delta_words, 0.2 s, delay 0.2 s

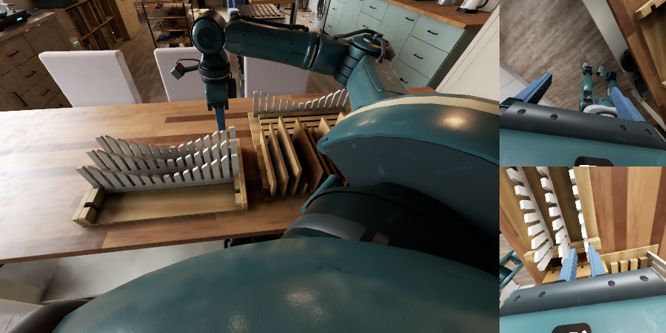R -77 324 443, -1 100 0, -12 0 99, 22. L -376 171 -50, 0 100 0, 70 0 72, 110. Base. Head -46 49. Camera 466, 0 75 66, 100 0 0

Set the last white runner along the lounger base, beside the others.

R right 80 down 2 away 70 tipaway 0 L right 0 B500500500
